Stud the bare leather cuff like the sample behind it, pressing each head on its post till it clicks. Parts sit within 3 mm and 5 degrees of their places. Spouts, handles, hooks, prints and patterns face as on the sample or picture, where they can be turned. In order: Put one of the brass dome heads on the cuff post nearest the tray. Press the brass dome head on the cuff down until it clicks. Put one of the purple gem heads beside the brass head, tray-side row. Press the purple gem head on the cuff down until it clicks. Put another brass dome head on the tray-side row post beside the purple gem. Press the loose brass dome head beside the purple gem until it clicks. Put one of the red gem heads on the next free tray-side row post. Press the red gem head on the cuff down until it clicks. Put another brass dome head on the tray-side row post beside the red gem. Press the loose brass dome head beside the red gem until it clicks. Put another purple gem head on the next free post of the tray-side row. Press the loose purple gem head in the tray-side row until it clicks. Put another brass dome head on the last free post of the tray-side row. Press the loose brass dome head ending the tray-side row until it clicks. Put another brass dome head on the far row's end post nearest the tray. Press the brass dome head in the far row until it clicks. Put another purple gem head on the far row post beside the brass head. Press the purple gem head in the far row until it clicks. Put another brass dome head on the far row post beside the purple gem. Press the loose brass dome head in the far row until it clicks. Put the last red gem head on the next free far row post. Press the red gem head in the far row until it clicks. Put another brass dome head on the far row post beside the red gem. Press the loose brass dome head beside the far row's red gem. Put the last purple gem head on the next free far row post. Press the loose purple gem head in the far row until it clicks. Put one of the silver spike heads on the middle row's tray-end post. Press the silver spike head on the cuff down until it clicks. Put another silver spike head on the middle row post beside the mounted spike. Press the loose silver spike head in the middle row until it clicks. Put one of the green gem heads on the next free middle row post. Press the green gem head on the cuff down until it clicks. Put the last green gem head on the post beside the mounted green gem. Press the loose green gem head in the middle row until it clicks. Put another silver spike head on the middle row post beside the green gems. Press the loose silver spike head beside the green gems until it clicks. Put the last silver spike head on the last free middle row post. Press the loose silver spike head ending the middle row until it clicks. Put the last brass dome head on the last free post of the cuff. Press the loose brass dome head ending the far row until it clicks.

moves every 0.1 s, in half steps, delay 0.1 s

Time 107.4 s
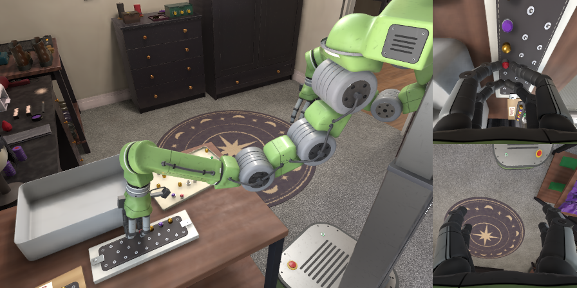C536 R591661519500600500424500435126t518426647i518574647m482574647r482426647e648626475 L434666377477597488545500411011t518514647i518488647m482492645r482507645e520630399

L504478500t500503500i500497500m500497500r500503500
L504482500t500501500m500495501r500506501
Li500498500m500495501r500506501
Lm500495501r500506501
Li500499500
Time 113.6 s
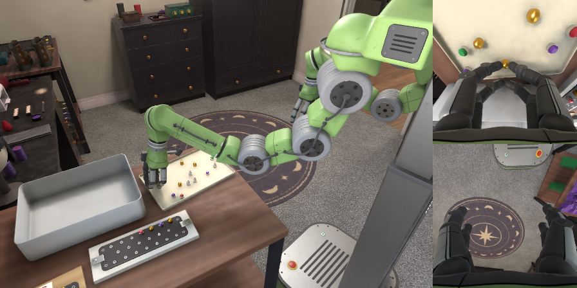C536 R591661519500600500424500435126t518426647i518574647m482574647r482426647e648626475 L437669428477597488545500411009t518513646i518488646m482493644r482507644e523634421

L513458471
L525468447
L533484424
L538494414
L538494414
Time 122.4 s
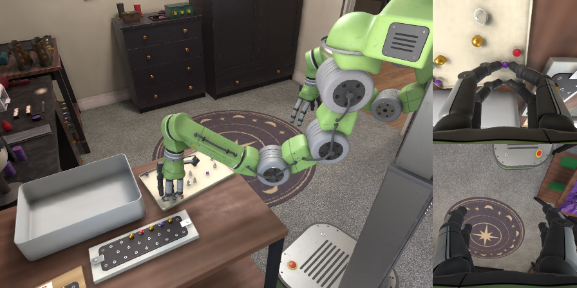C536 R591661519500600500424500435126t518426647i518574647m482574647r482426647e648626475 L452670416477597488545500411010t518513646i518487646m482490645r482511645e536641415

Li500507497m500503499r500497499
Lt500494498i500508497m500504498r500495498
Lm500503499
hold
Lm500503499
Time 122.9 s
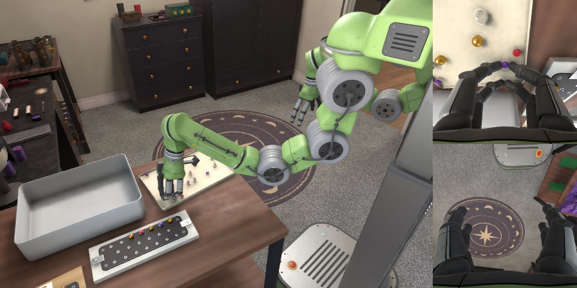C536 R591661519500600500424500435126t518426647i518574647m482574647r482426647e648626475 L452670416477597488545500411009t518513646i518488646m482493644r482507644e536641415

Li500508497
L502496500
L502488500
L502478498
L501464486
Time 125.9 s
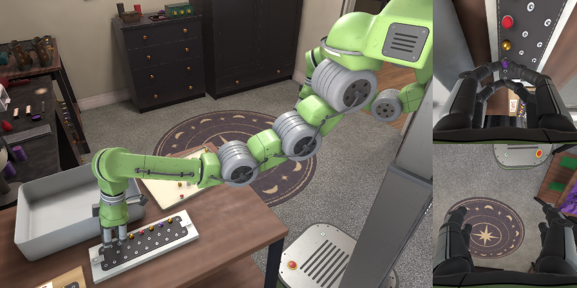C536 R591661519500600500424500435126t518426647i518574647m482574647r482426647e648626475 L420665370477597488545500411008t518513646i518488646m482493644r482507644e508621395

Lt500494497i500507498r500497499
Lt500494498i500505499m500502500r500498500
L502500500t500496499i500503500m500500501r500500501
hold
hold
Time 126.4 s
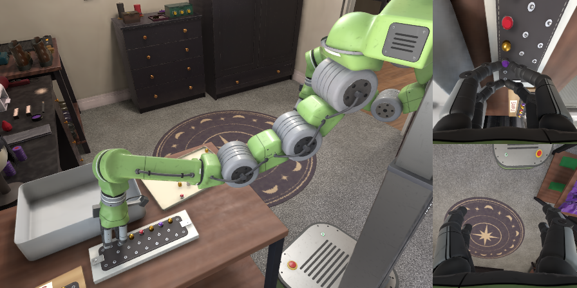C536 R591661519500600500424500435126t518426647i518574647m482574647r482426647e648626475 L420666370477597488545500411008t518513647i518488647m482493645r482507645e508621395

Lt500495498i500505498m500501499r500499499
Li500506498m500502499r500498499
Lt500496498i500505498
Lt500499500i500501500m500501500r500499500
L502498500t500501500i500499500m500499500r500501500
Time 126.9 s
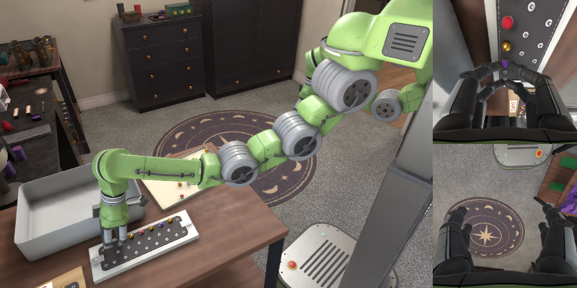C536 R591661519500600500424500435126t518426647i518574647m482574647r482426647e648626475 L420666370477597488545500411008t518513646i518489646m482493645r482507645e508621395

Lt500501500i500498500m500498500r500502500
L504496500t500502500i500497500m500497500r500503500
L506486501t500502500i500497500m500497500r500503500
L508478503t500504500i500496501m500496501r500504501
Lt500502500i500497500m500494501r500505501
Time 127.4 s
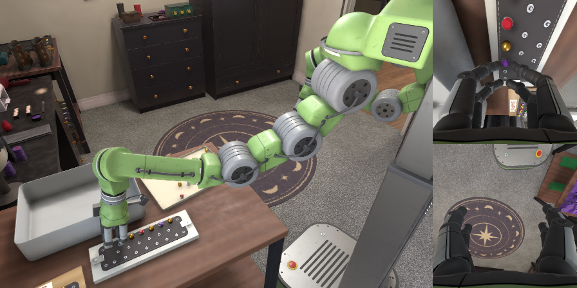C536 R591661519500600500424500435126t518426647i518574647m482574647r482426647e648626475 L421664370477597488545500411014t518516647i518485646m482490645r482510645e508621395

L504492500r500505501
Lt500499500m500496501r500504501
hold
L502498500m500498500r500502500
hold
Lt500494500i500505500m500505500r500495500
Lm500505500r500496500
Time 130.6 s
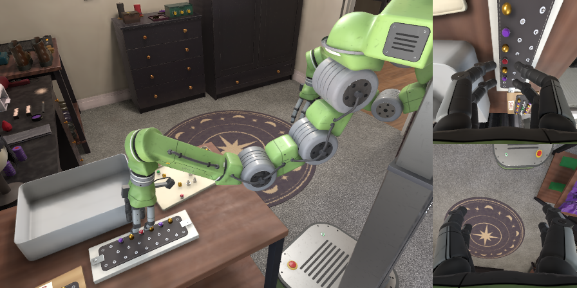C536 R591661519500600500424500435126t518426647i518574647m482574647r482426647e648626475 L438658378476596488545500411030t519523646i518477646m482477647r482523647e523631401

L558504579
L537508593
L522510600
L518510601
L518510601
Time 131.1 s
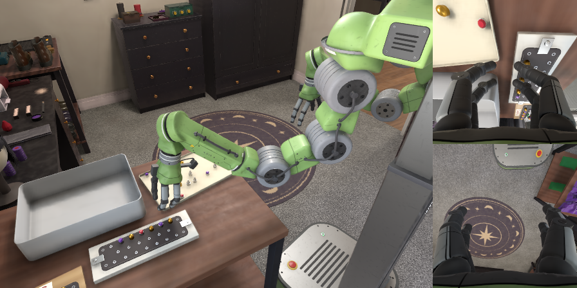C536 R591661519500600500424500435126t518426647i518574647m482574647r482426647e648626475 L452659400476596488545500411030t519523646i518477646m482477647r482523647e534637410

L518506601
L516504587
L514506565
L508506539
hold
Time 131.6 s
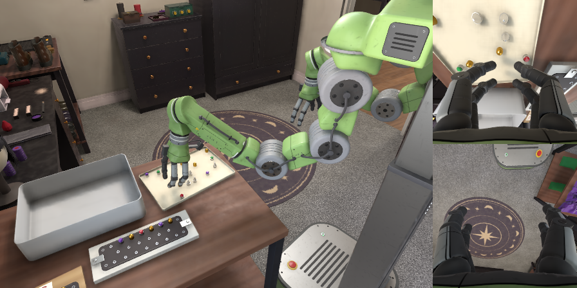C536 R591661519500600500424500435126t518426647i518574647m482574647r482426647e648626475 L456662427477597488546500411030t519523646i518477646m482477647r482523647e536638419

L502500500
hold
hold
L502498500
hold
hold
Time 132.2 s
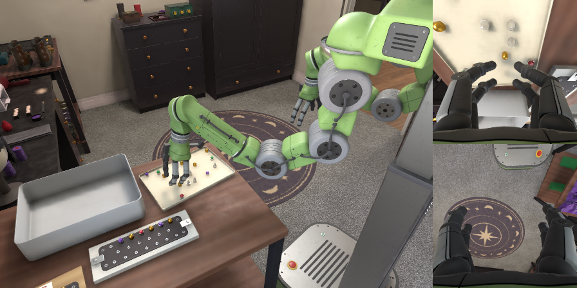C536 R591661519500600500424500435126t518426647i518574647m482574647r482426647e648626475 L456663429477597488545500411030t519523646i518477646m482477647r482523647e536639420

hold
L502522500t500495500i500505500m500506500r500494500
L502544500t500489500i500511500m500511500r500489500
L502536500t500497500i500505499m500505499r500495499
L502516500t500499500i500501500m500502500r500498500
Lt500497500i500503500m500503500r500497500
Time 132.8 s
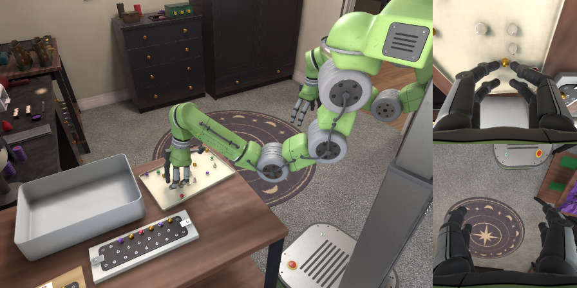C536 R591661519500600500424500435126t518426647i518574647m482574647r482426647e648626475 L456669429477597488545500411015t519515647i518484646m482485647r482516647e538642419

Lt500496499i500504499m500504499r500496499
Lt500493498i500509497m500509497r500491497
Lt500498500i500502500m500502500r500498500
Lt500498499i500503499m500503499r500497499
Lt500495498i500506498m500504498r500495498
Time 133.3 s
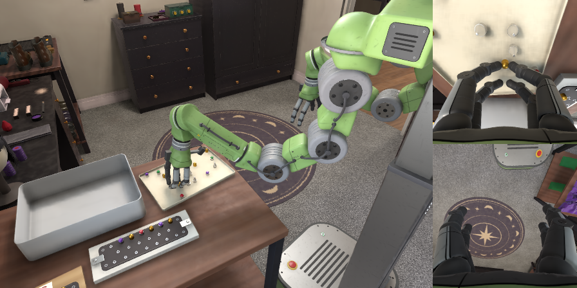C536 R591661519500600500424500435126t518426647i518574647m482574647r482426647e648626475 L456670429477597488545500411010t519513646i518487646m482490645r482510645e538642419

Li500507497m500505498
Li500508498m500504499
Li500507498
hold
L502496500
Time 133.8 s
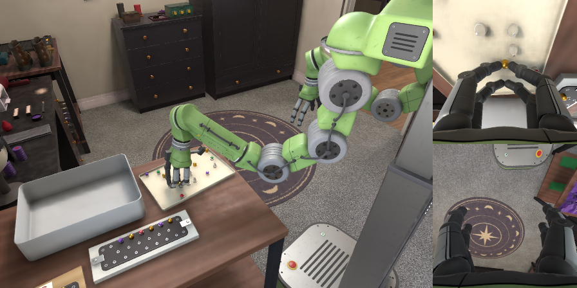C536 R591661519500600500424500435126t518426647i518574647m482574647r482426647e648626475 L456670429477597488545500411009t519512646i518488646m482493644r482507644e538642419

L502488500
L502478498
L499466486
L497458468
L492468440
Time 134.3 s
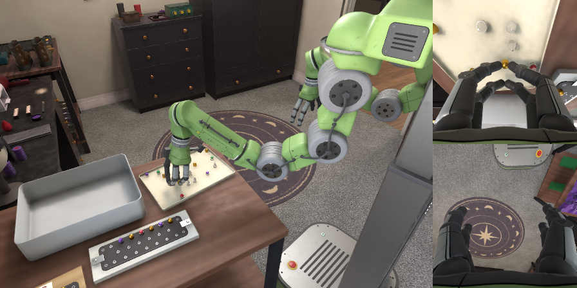C536 R591661519500600500424500435126t518426647i518574647m482574647r482426647e648626475 L456665428477597488545500411009t519512646i518488646m482493644r482507644e537640419

L488484417
L485490405
L485486403
L485484403
L485486405
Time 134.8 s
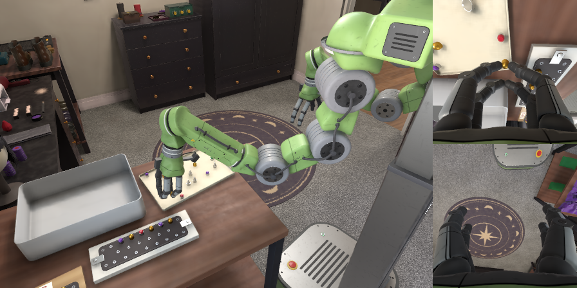C536 R591661519500600500424500435126t518426647i518574647m482574647r482426647e648626475 L453661409477597489545500411009t519512646i518488646m482493644r482507644e534637412

L477490410
L464494415
L445496427
L430498442
L419498452
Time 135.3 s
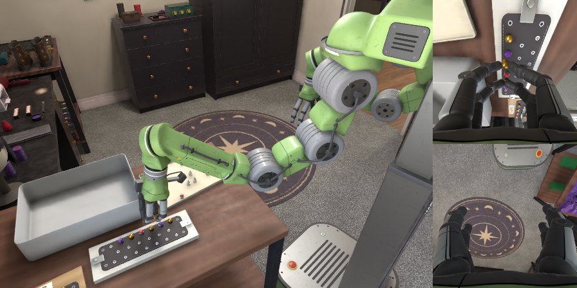C536 R591661519500600500424500435126t518426647i518574647m482574647r482426647e648626475 L443658382477597489545500411009t519512646i518488646m482493644r482507644e525633402

L416496458
L416496460
L418496462
L435502472
L454506484
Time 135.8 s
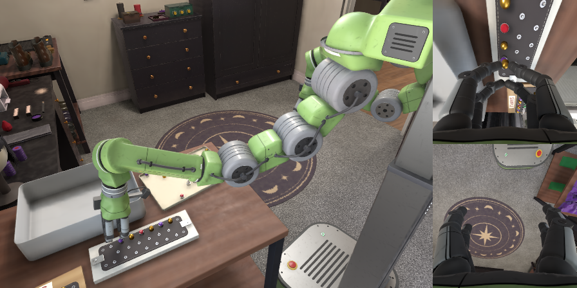C536 R591661519500600500424500435126t518426647i518574647m482574647r482426647e648626475 L423659370478597489545500411009t519512646i518488646m482493644r482507644e507619394

L477506494
hold
L502498502
hold
hold
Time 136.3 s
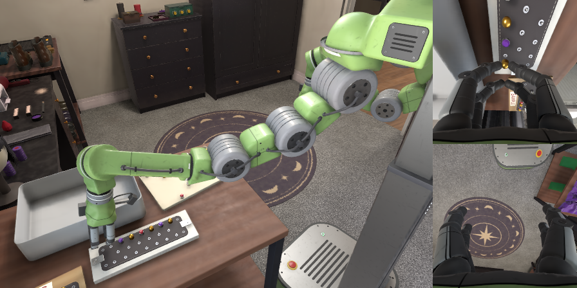C536 R591661519500600500424500435126t518426647i518574647m482574647r482426647e648626475 L414660367477597488545500411009t519512646i518488646m482493644r482507644e502614393

hold
L502514502
L502526502
L504526502
L502516500
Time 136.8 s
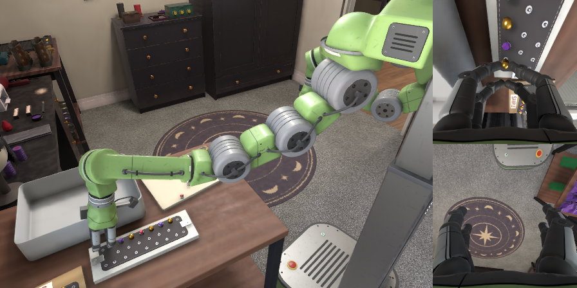C536 R591661519500600500424500435126t518426647i518574647m482574647r482426647e648626475 L414664367477597488545500411009t519512646i518488646m482493644r482507644e503615393

L502506500
hold
hold
hold
hold
Lt500497499i500503499m500501500r500499500
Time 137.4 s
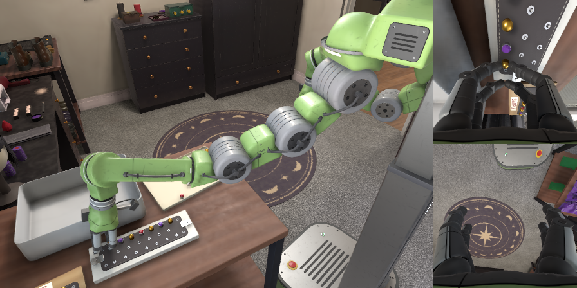C536 R591661519500600500424500435126t518426647i518574647m482574647r482426647e648626475 L414666367477597488545500411009t519513646i518488646m482493644r482507644e503616393

Lt500499500i500500501m500501500r500499500
Lt500501500i500499500m500499500r500501500
L502496500t500502500i500498500m500498500r500502500
L502488500t500502500i500498500m500497500r500503500
L502482500i500498500r500502500
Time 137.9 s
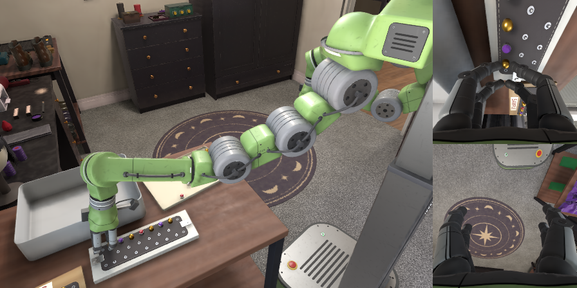C536 R591661519500600500424500435126t518426647i518574647m482574647r482426647e648626475 L414665367477597488545500411011t519514646i518487646m482492645r482508644e503616393

L502486500i500498500m500495501r500504501
Lt500501500i500498500m500495501r500505501
Lm500495501r500505501
Lm500496501r500504501
Lt500498500i500502500m500500501r500500501
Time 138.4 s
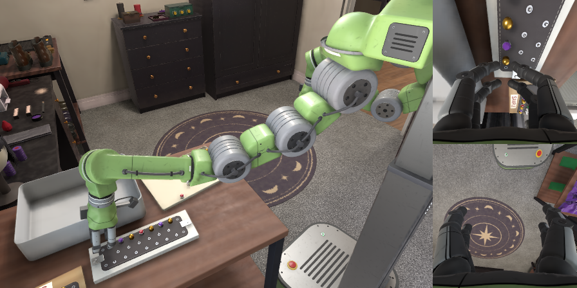C536 R591661519500600500424500435126t518426647i518574647m482574647r482426647e648626475 L414663367477597488545500411016t519516646i518484646m482486646r482514645e503615393

Lt500496500i500504500m500503501r500498501
Lr500497501
Lt500496500i500504500m500505500r500496500
Lt500496500i500504500m500505500r500496500
Lt500496500i500504500m500505500r500495500
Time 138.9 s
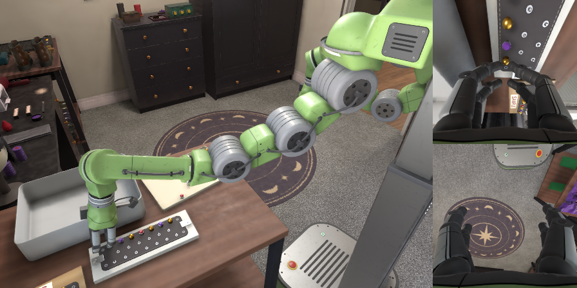C536 R591661519500600500424500435126t518426647i518574647m482574647r482426647e648626475 L414663367477597488545500411008t519512646i518488646m482488647r482512646e503615393

Lt500496500i500504500m500505500r500496500
Lt500496500i500504500m500505500r500495500
L504500500t500501500i500504500r500495500
L504516502t500497498i500505498m500506497r500494497
L502534502t500494497i500508496m500510495r500491495
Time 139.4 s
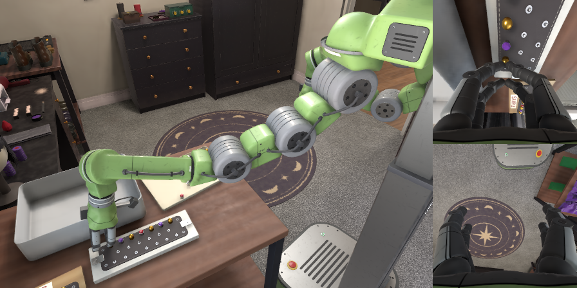C536 R591661519500600500424500435126t518426647i518574647m482574647r482426647e648626475 L414664367477597488545500411000t519508647i518493647m482494647r482507647e503615393

L504550500t500493498r500492496
L504564500
L504564502
Lm500508496
hold
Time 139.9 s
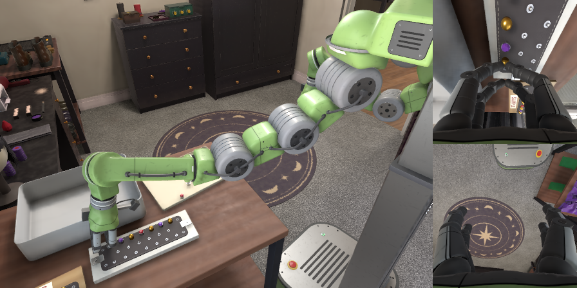C536 R593661519499600500424499435126t518426647i518574647m482574647r482426647e648626475 L414665367475596488545501411000t518507645i518491645m482495646r482507646e502615393

hold
L504520504t500496499i500507498m500506497r500494497
L506484503t500499500i500503500m500502499r500498499
L513466507500504500500t500501500i500500499m500499500r500501500
L529456513498506502500t500502500i500497500m500499500r500501500
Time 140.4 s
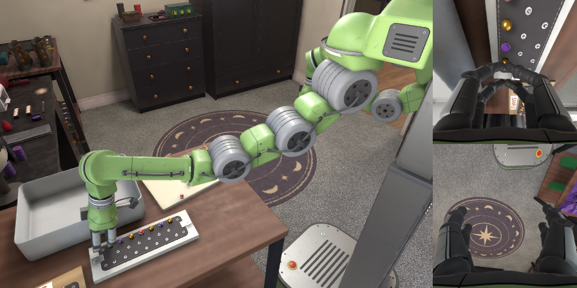C536 R591661519500600500424500435126t518426647i518574647m482574647r482426647e648626475 L414663367478597489545500411000t518507645i518493645m482494646r482507646e502615393

L565466528498504502500t500508501i500491501m500490500r500508500
L590484541500504500500t500514501i500485501m500485500r500514500
L597498545i500487501m500485500r500514500
L595502545500502498500t501508500i500493500
L593502549500504498500i500497500
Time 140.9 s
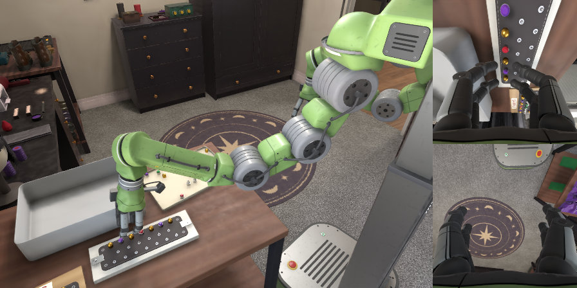C536 R591661519500600500424500435126t518426647i518574647m482574647r482426647e648626475 L434658377476596489541500409026t518521646i518478646m482480646r482520646e515628398

L586500556
L565500572500502498500
L543504592502504498500
L524508602502504498500
L514510603500504498500
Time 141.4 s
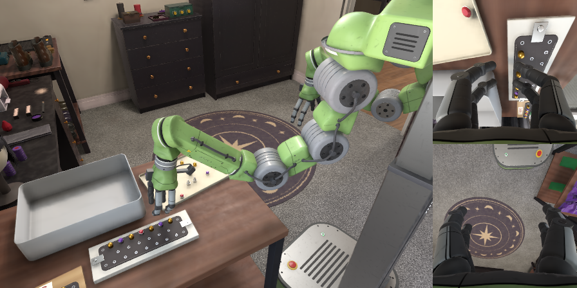C536 R591661519500600500424500435126t518426647i518574647m482574647r482426647e648626475 L450659397475596490538500408030t519523646i518477646m482477647r482523646e531637407

L510508604
L512504603502502500500
L512500603502504500500
L514500603
L512502603500504500500
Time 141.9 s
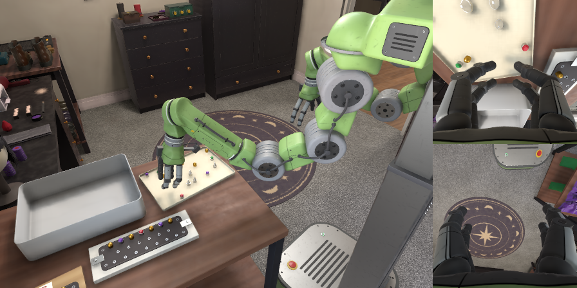C536 R591661519500600500424500435126t518426647i518574647m482574647r482426647e648626475 L452660426476597491536500407030t519523646i518477646m482477647r482523646e533638417

L512502603500504500500
L512502603502504500500
L512502599502504500500
L510504577502508500500
L507506554502510500500
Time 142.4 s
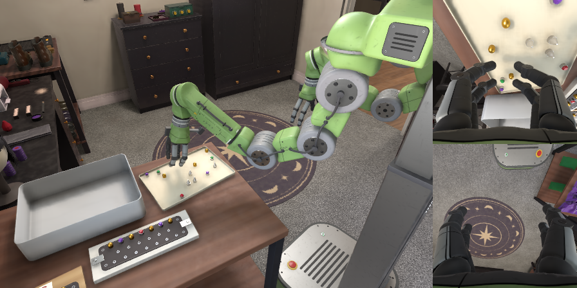C536 R591661519500600500424500435126t518426647i518574647m482574647r482426647e648626475 L454662454476597491532499405030t519523646i518477646m482477647r482523646e532637429

L504504526
hold
hold
hold
L502498500
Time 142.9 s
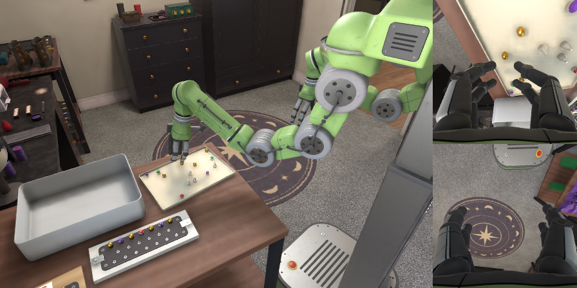C536 R591661519500600500424500435126t518426647i518574647m482574647r482426647e648626475 L455663459476597493529500404030t519523646i518477646m482477647r482523646e531637432

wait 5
L502498498
hold
L502498498
hold
hold
L502522500t500498500i500502500m500503500r500498500
L502544500t500492500i500507500m500508500r500492500
L502536500t500497500i500502500m500502500r500497500
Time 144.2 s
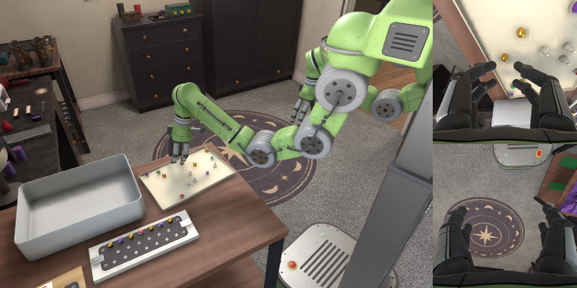C536 R591661519500600500424500435126t518426647i518574647m482574647r482426647e648626475 L455664458476597493529500404029t519522646i518477646m482477646r482523646e532638431

L500514500t500496499i500506498m500507498r500493498
L502502500t500499500i500501500m500502500r500498500
Lt500496501i500503501m500504501r500496501
Lt500497501m500503501
Lt500496500i500504500m500504500r500496500
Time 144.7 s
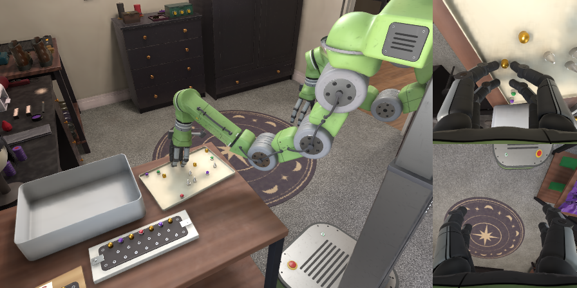C536 R591661519500600500424500435126t518426647i518574647m482574647r482426647e648626475 L455670458476597493529500404018t519516646i518483646m482484646r482516646e533640431

Lt500499499i500501499m500502499r500498499
Lt500495499i500506498m500506498r500493498
Lt500495500i500504500m500505500r500495500
Lt500501501i500499501
Lt500502500m500503501r500497501
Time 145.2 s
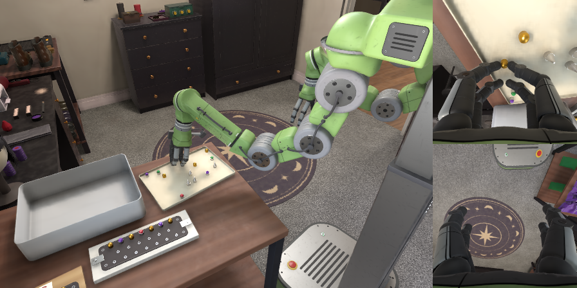C536 R591661519500600500424500435126t518426647i518574647m482574647r482426647e648626475 L455670458476597493529500404010t519512647i518486646m482490646r482510646e533640431

Lm500504500r500496500
Lt500497499i500503499m500501499r500499499
Lt500493498i500508497m500506497r500495497
Lt500498500i500503500m500502500r500497500
Lt500499499i500504499m500503499r500496499
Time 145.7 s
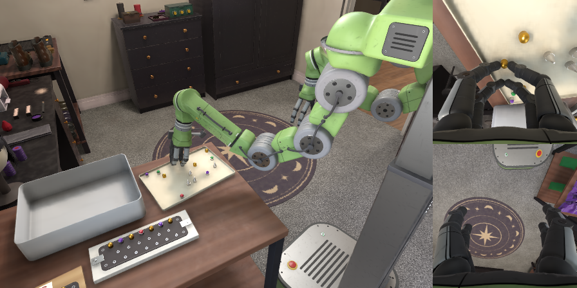C536 R591661519500600500424500435126t518426647i518574647m482574647r482426647e648626475 L455670458476597493529500404010t519512647i518485647m482493646r482507647e533640431

Lt500495498i500509497m500508497r500492497
hold
Lr500492497
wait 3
L502490500
L502478498
L503464486500498502500
L503456468500496502500
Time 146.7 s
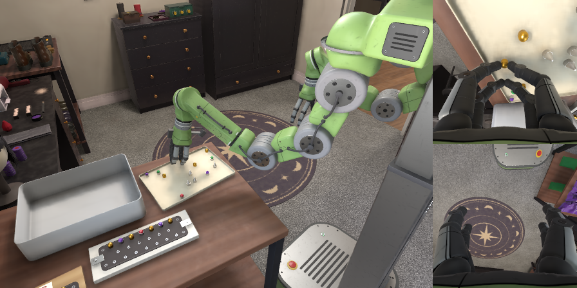C536 R591661519500600500424500435126t518426647i518574647m482574647r482426647e648626475 L455668458476597493529500404009t519511646i518487646m482494646r482506646e533639431

L504468439500496500500
L504486413500496498500
L505494403500496500500
L504494401498496500500
L504494401498494500500
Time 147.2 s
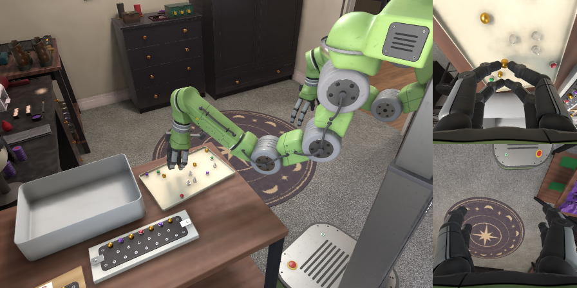C536 R591661519500600500424500435126t518426647i518574647m482574647r482426647e648626475 L456661441475597492532501405009t519511646i518487646m482494646r482506646e535639424

L505494403
L505494403498496500500
L505494403498496500500
L505492403500496500500
L505492403500494500500
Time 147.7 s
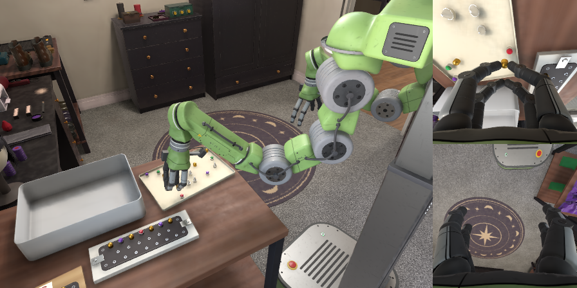C536 R591661519500600500424500435126t518426647i518574647m482574647r482426647e648626475 L457660414475596491536500407009t519511646i518487646m482494646r482506646e538640414

L505492403
L505492403498496500500
L505494403498496500500
L507498407498494500500
L507504423498492500500
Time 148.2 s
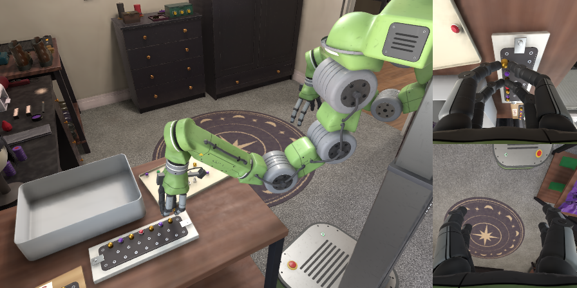C536 R591661519500600500424500435126t518426647i518574647m482574647r482426647e648626475 L458658390476597490539501408009t519511646i518487646m482494646r482506646e538639405

L503508447500490500500
L503506474
L503500492
hold
hold
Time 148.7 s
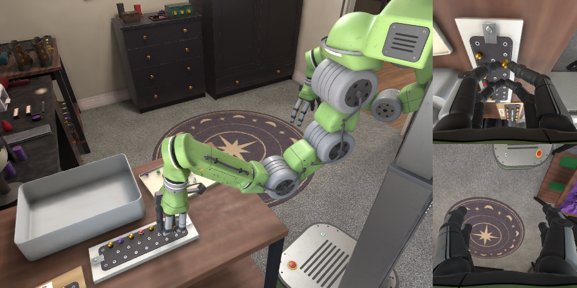C536 R591661519500600500424500435126t518426647i518574647m482574647r482426647e648626475 L459660375477597489544501410009t519511646i518487646m482494646r482506646e537639400

hold
L502514500
L504528500
L504526500
L504516500
L504506500
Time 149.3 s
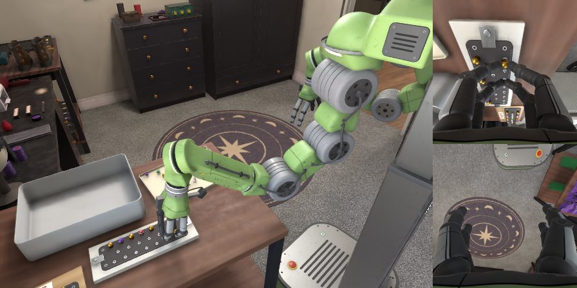C536 R591661519500600500424500435126t518426647i518574647m482574647r482426647e648626475 L459664375477597489545500410009t519511646i518487646m482494646r482506646e538641401

L502500502
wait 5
L502500502
hold
hold
L502498502t500496498i500505498m500506497r500494497
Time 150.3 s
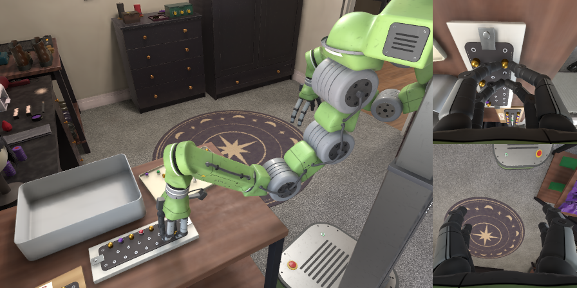C536 R591661519500600500424500435126t518426647i518574647m482574647r482426647e648626475 L459666375477597489544500410009t519512647i518487646m482494646r482506646e539642401

Lt500499499i500502499m500502499r500498499
Lt500501500i500499500m500499500r500501500
L502496500t500501500i500498500m500499500r500501500
L502488502t500501500i500498500m500498500r500502500
L502482502t500502500i500497500m500498500r500503500
L502486500t500504500i500495500m500494500r500507500
Lt500503500i500497500m500492500r500509500
Lt500501500i500499500r500507500
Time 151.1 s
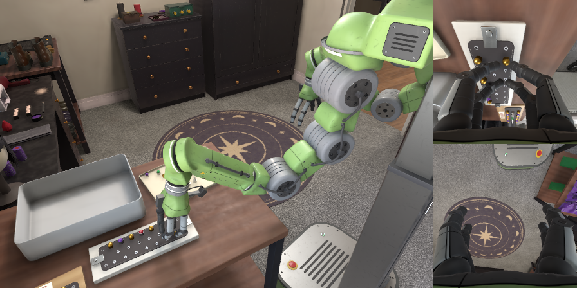C536 R591661519500600500424500435126t518426647i518574647m482574647r482426647e648626475 L459663375477597489544500410016t519516647i518484646m482490646r482510647e538641401

Li500501500
hold
hold
Lt500495500i500504500m500505500r500495500
hold
Lt500495500i500504500r500495500
